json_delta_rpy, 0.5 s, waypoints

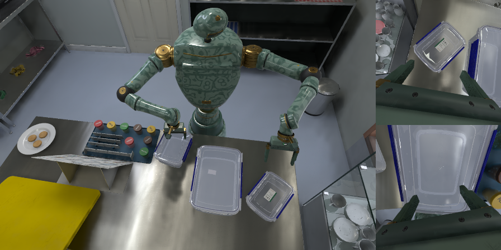R 390 -170 101, 1 0 -100, 4 -100 0, 98. L 578 363 229, 50 -4 -87, -9 -100 0, 110. Base. Camera 1062 34 1204, -57 -10 -82, -9 99 -7

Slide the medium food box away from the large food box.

{"right": {"position": {"x": -1.5, "y": -10.8, "z": -8.4}, "rotation": {"roll": 0.0, "pitch": -0.1, "yaw": 9.3}}, "left": {"position": {"x": 1.1, "y": -1.1, "z": 0.2}, "rotation": {"roll": 0.1, "pitch": 0.1, "yaw": 0.0}}, "base": {"forward": 0.1, "left": 0.1, "turn_left": 0.0}}
